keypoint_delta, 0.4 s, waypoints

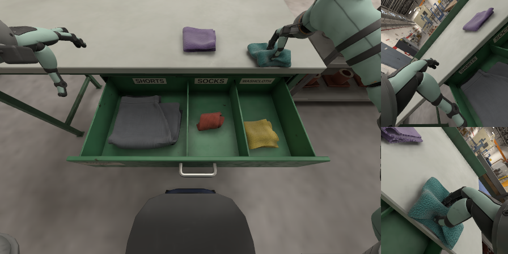R 308 320 455, 0 100 -4, 0 4 100, 28, tips 13 20 104, 17 58 105, 3 63 105. L -266 214 245, 0 100 9, 2 9 -100, 81, tips 13 31 89, 18 -110 90, 3 -110 91. Base. Head 0 45. Camera 550, 0 91 42, 100 0 0

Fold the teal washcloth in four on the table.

R501488495500502513500499504t500501500i500498500m500499500 L500500500t499501500i500500500m500500500 B500500500
